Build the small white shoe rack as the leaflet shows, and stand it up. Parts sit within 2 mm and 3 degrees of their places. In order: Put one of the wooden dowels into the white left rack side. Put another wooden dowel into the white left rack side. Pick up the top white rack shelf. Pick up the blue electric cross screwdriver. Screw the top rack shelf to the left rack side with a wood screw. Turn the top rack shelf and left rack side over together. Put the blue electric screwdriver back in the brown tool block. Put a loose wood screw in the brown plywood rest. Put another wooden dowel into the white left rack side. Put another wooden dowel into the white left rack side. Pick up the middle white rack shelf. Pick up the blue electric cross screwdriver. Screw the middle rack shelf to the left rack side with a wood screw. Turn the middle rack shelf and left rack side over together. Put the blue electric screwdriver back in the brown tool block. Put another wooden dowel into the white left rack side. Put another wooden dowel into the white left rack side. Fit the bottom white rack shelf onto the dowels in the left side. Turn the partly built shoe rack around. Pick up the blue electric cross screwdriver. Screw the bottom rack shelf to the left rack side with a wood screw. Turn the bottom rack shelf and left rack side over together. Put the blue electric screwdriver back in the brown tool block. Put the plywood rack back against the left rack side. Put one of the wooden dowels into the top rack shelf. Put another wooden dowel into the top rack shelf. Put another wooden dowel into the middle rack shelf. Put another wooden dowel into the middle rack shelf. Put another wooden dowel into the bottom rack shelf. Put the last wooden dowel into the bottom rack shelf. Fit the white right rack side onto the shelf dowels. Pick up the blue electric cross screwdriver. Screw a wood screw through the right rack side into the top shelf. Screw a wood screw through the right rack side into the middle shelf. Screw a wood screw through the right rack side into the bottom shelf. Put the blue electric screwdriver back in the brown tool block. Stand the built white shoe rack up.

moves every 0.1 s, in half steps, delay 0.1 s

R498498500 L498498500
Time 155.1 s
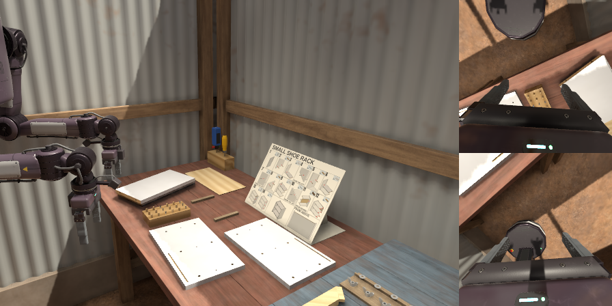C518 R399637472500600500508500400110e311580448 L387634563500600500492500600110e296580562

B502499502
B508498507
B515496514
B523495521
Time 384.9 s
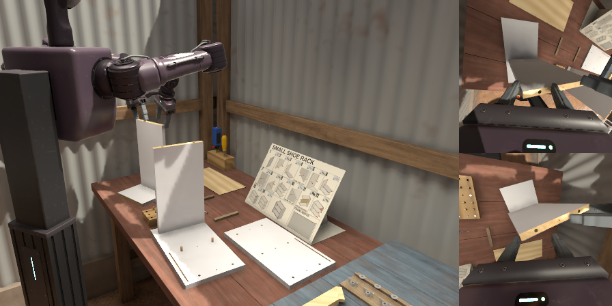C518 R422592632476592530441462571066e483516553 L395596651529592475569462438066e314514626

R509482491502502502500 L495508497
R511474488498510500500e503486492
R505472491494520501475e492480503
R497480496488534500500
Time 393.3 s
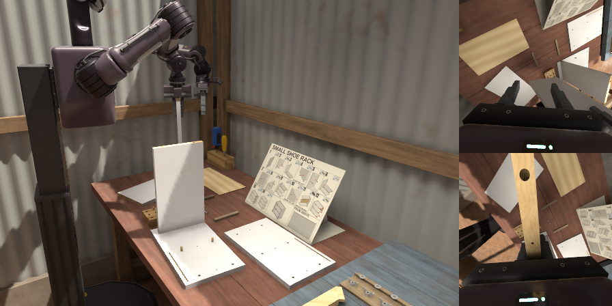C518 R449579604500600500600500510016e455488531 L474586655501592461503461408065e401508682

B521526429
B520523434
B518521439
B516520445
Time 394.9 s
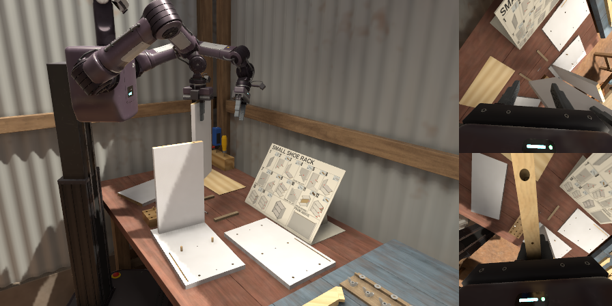C518 R468579591500600499597500474016e448488521 L509586629487592463470461413065e447508682

hold
hold
hold
hold
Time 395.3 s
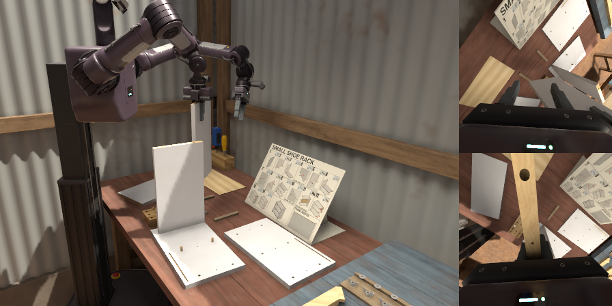C518 R468579590500600500597500474016e448488521 L509586629487592463470461413065e446508682

hold
hold
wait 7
B499499503
B498498507
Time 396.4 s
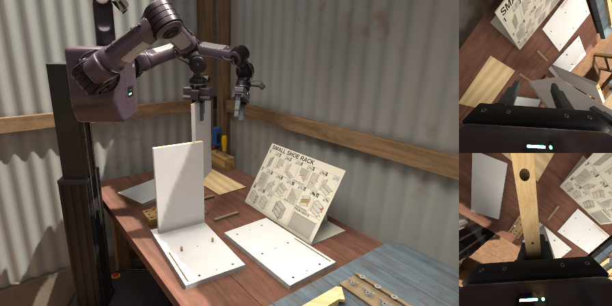C518 R468579590500600500597500474016e448488521 L509586629487592463470461413065e446508682

B498497509
B498497507
B500501498
hold
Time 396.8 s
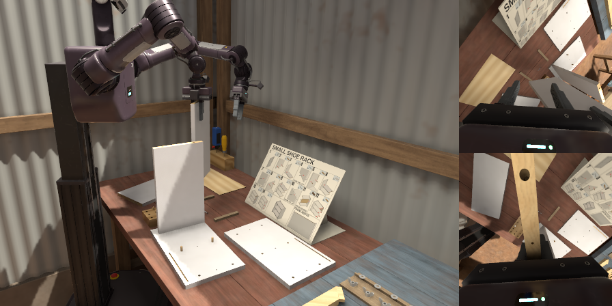C518 R467579591500600500597500476016e449488521 L507586631488592462472461412065e444508682

R500496498
hold
hold
L485508536503506495505
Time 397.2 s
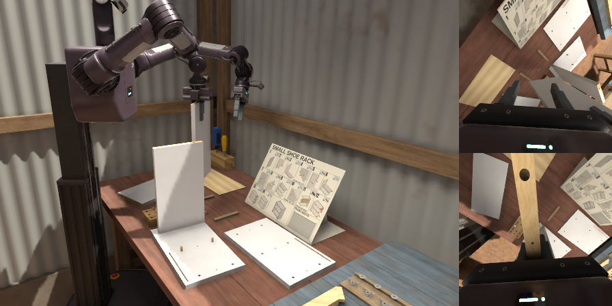C518 R468580591500600499597500475016e448488521 L508586631488592463471461413065e445508682

L474520578507512491500
L468528607509516489500
L468530621509518489500
L467532626511518490500
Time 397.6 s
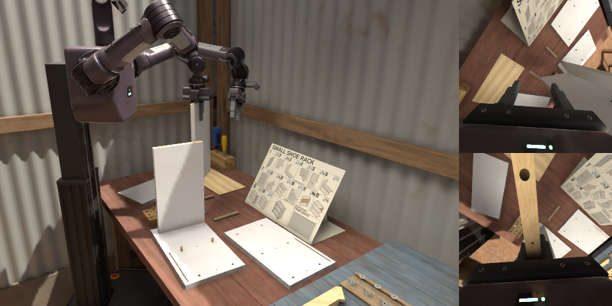C518 R467579591500600500597500475016e448488521 L503591649491594468461467414068e436508693

L467532624511518492500
L466532620511520492500
L466532620511520490500
L464532622511520492500
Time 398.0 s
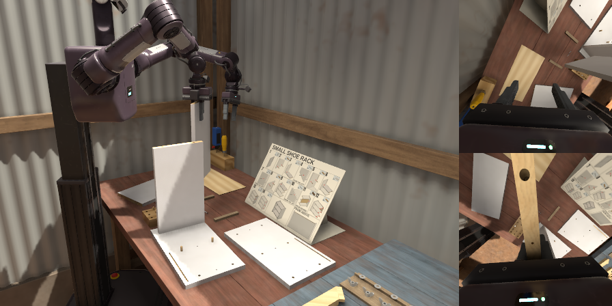C518 R467580591500600500597500475016e448488521 L497599676493597476447476419070e427510702

L465530624513520492500e475524526
L467530624513520492500e475530526
L467532624511518492500e481530521
L466532622511518494500e484530516
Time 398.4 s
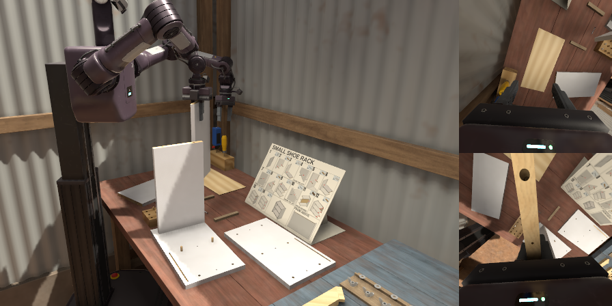C518 R467579591500600500597500475016e448488521 L490606704496599485434486426070e420515708

L466532620513520494500e488532514
L468528618513520494500e493528509
L469526611511518494500e501526504
L474522592510516497500e508522499
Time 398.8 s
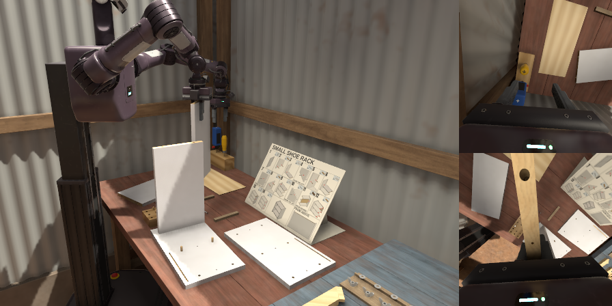C518 R467579591500600500597500475016e448488521 L483613731499600494423495436070e416522712

L478518574510512497500
L486516548508508497500
L489518526504504499500
L495522509502502500500
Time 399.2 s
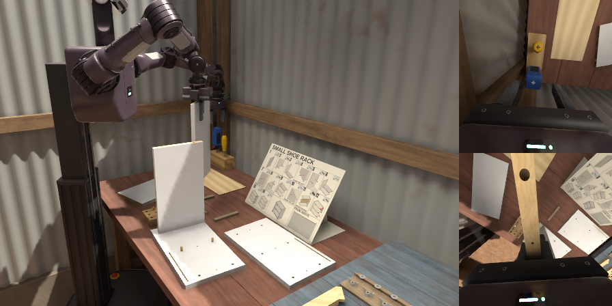C518 R467579591500600500597500475016e448489521 L480618746500600499418500442070e417524711

L496522501
L497512496
L495502497e509514495
Le508512497
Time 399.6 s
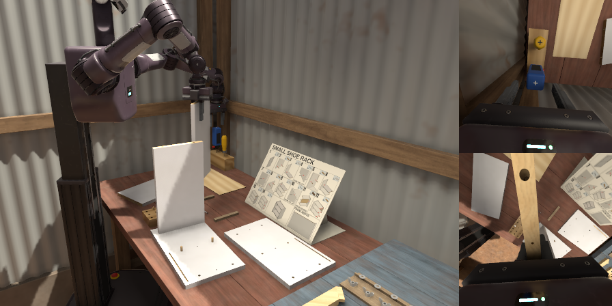C518 R467579591500600500597500475016e448488521 L480623747500600500418500443070e418526711

hold
hold
hold
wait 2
L499496496
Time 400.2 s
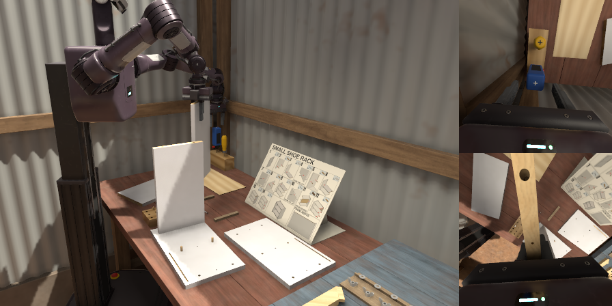C518 R467580591500600500597500475016e448488521 L480623747500600500418500443070e418527711

hold
hold
hold
L495522497500502500500
L497548494
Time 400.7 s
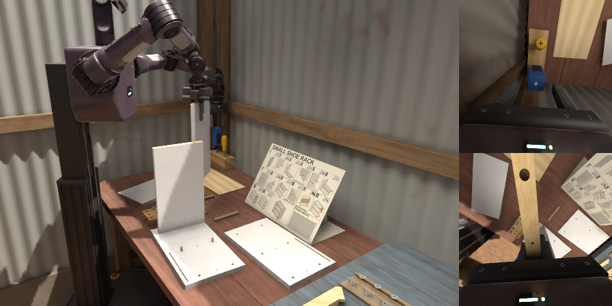C518 R467579591500600500597500475016e448488521 L480622747500600500418500443070e418527711

L497558494
L497556496
L496554499
L497550496
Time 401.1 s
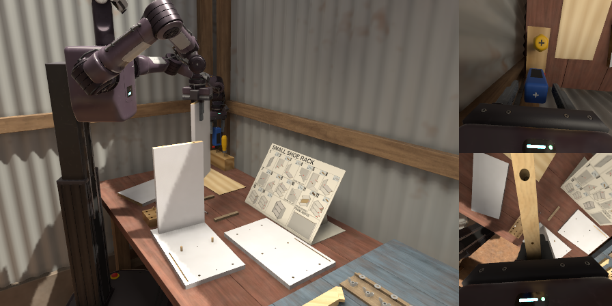C518 R467579591500600500597500475016e448488521 L480635747500600500418500443070e422533709

L495540497
L495528497
L496514499
L497502496
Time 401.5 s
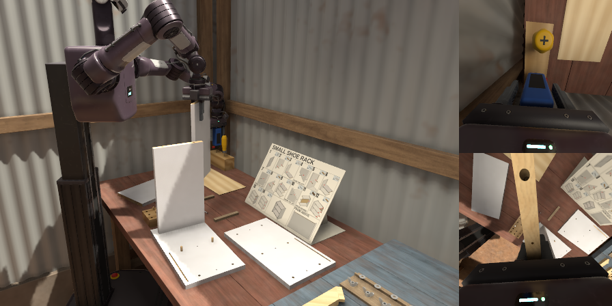C518 R467579591500600500597500475016e448488521 L480645747500600500418500443070e425539707

hold
L495496497500500500460
L495496497500500500460
L495496497500500500460
hold
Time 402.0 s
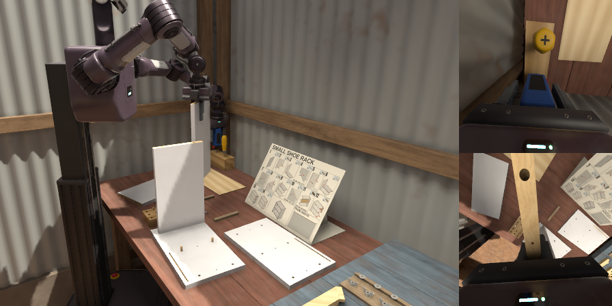C518 R467579591500600500597500475016e448488521 L480645747500600499418500443070e425539707

hold
L495496497502500500460
L497496496502500500460
L498496498500500500490
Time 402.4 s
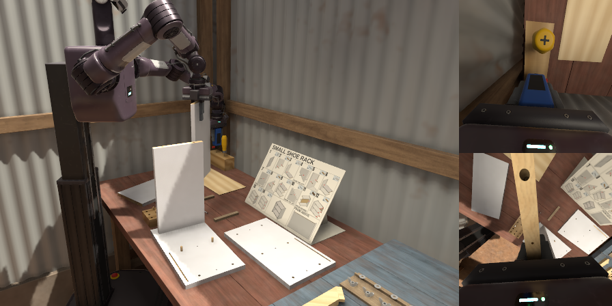C518 R467579591500600500597500475016e448488521 L480645746500600500418500443042e425539707

L498496498500500500490
L495496497500500500490
hold
hold
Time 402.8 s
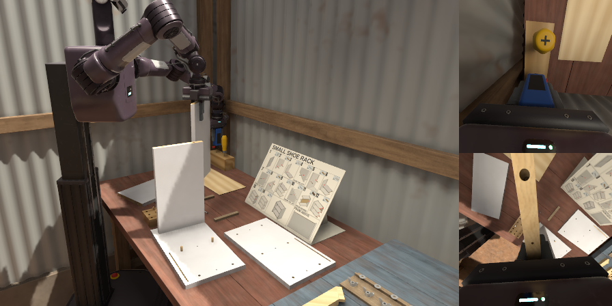C518 R467580591500600500597500475016e448488521 L480645747500600500418499443042e425539707

hold
hold
hold
R524472497 L495472497
R550448495504500497500 L495448497
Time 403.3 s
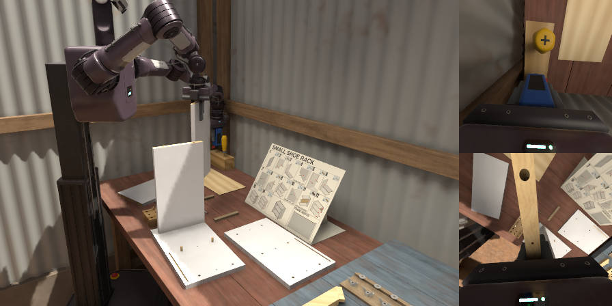C518 R468579591500600499597500475016e448488521 L480645747499600499418499443042e425539707

R566436497e475462526 L497436496
R568434497e473460540 L495436497
R569432501501500496500e482472547 L495434497
R567436501e489484550 L495432497
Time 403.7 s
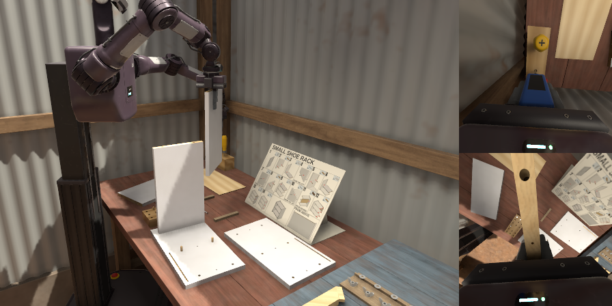C518 R485565591500600500597500475016e443481527 L480630747500600500418500443042e420530710

R559444500e493490549 L497422492500498500500
R546454498e494492545 L495414480500496500500
R532466498 L492420443502492500500
R520474497 L487440405500488500500
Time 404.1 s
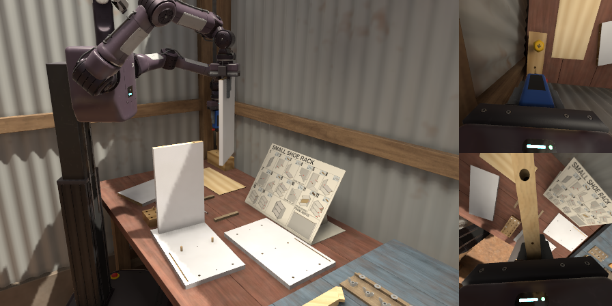C518 R496555592500600500597500475016e441478535 L480614741500600500420500441042e413524713

R507484495 L486464381500486500500
L486484371500484500500
L486496367500486500500
R498496498 L486498367498486500500
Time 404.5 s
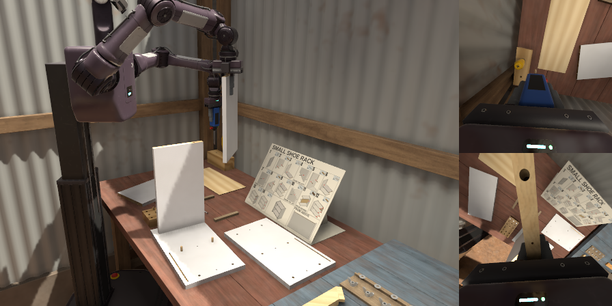C518 R497554591501600500597499475016e441478537 L477610715500600501426501432042e405524716

L486498367498486500500e517492494
L486498367498486500500e533488487
L485496365500486500500e542488484
L485496365500484500500e552486479
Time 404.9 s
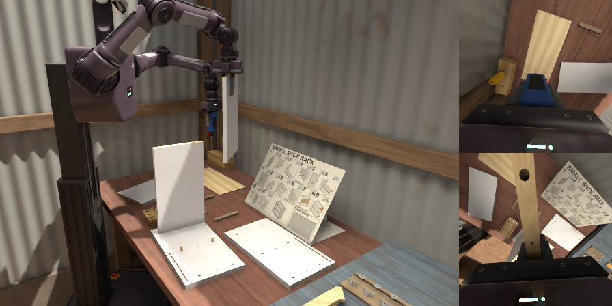C518 R498554591501600500597499475016e441478537 L475610686500600501434501425042e409522715

L487498364498484500500e559484474
L485498365498486500500e566486467
L478496368498486500500e569480458
L470496369498486500500e570472450
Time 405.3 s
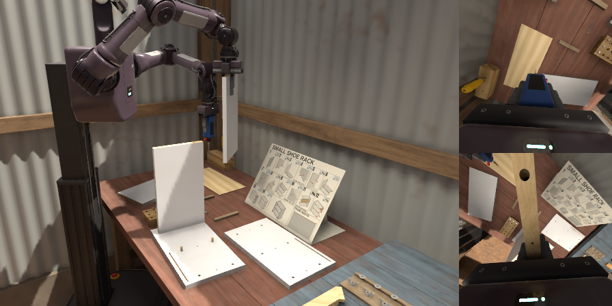C518 R498554591501600500597499475016e441478537 L472610658500600500443501418042e423519708

L456496375500486500500e568480448
L443498379500486500500e565488445
L431498382498486498500e560482437
L426496387498486498500e559474427
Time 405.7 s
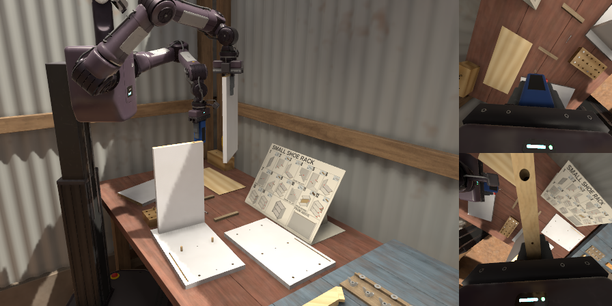C518 R498554591501600500597499475016e441478537 L463610634501600501451501413042e433515699

L424496391500486500500e563482415
L424496391500486500500e563494402
L424496391500484500500e558502393
L424498389500484500500e552504382
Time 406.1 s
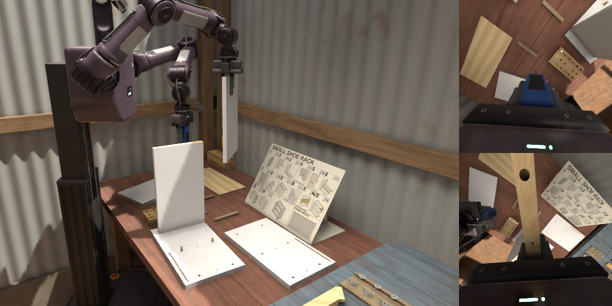C518 R498554591501600500597499475016e441478537 L447610611501600501461501408042e447512680

L422500392498486500500e534484366
L425508395498486500500e522490364
L435526410500486500500
L448542428500488500500
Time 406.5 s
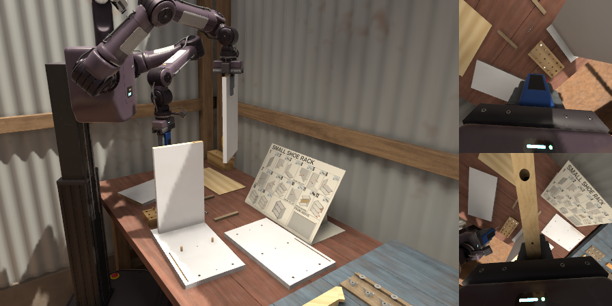C518 R497554591501600500597499475016e441478537 L429613585501600501472501404042e457512644

L470552460498490500500
L488554488498494500500
L498548502498496500500
L499538504e504538501
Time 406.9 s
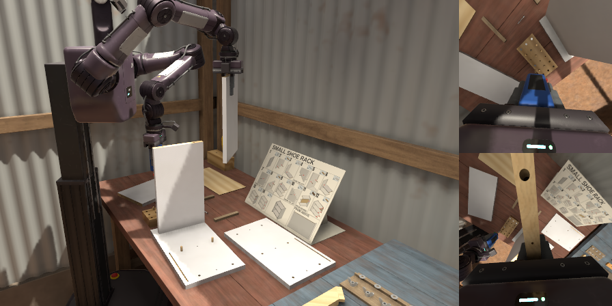C518 R498554591501600500597499475016e441479537 L426624580501600500477501403042e457519635

L496528501
L496522501
L498510500
L498500500
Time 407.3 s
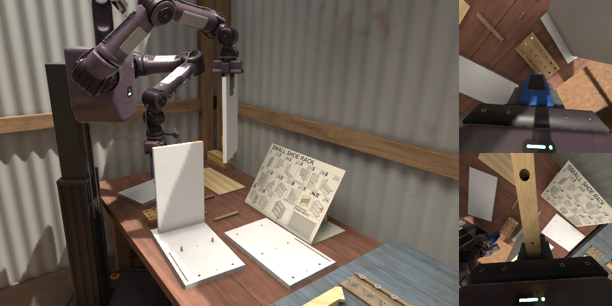C518 R498554591501600500597499475016e441478537 L426630580501600500478500403042e458526635

hold
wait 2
L498498500
R498494502 L498500502
hold
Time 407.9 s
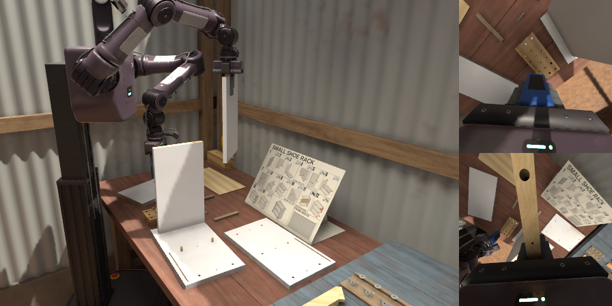C518 R498554591501600500597499475016e441478538 L426630580501600500478500403042e458526635

hold
hold
hold
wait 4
L500510500
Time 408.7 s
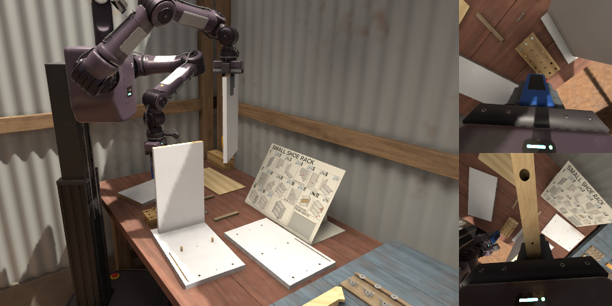C518 R498554591501600500597499475016e441479538 L426631580501600500478500403042e458526635

L502520500
L500520500
L498516498
L496514501
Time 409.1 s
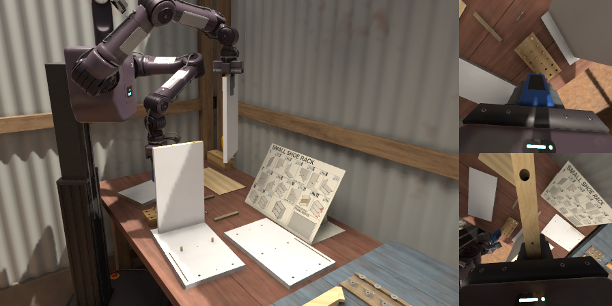C518 R498554591501600500597499475016e441479538 L427635580501600500478500403042e458529634

L496510501
hold
L498510502
hold
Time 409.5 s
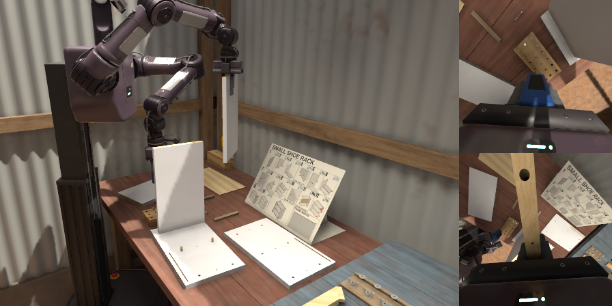C518 R498554591501600500597499475016e441479538 L426636580501600500478500403042e458530634

hold
hold
hold
hold
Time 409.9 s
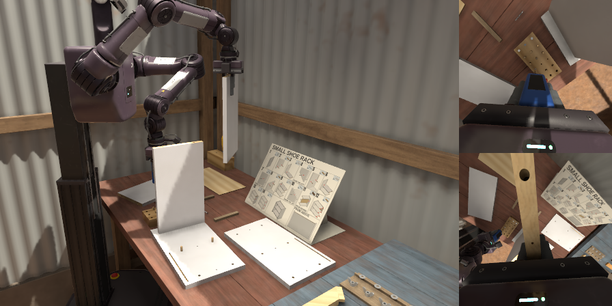C518 R498554591501600500597499475016e441479538 L426636580501600500478500403042e458530634

L496486501
L496466503
L498452500
L498452498
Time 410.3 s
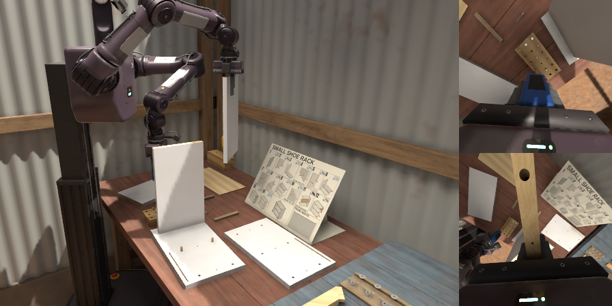C518 R498554591501600500597499475016e441479538 L427632580501600500478500403042e458528635

L496460501
L496472501
L498484500
hold
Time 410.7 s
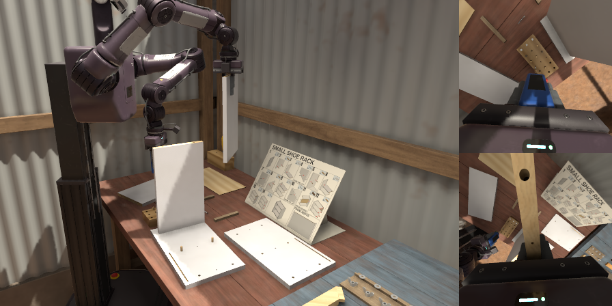C518 R498554591501600500597499475016e441478538 L426624580501600500478500403042e458523637

hold
hold
L513478520
L531460546
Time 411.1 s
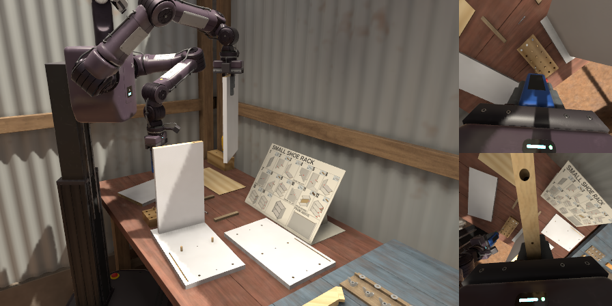C518 R498554591501600500597499475016e441479538 L428623582501600500478500403042e458521639

L546456570
L555458589
L558458595e466456622
L558458595502500500500
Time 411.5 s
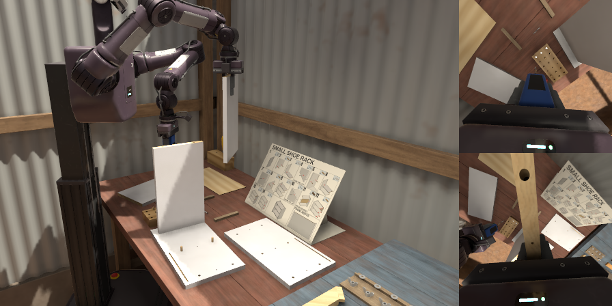C518 R498554591501600500597499475016e441479538 L438615597501600500478500403042e456515657

L557458593
L557458593
L559456591
L559456593
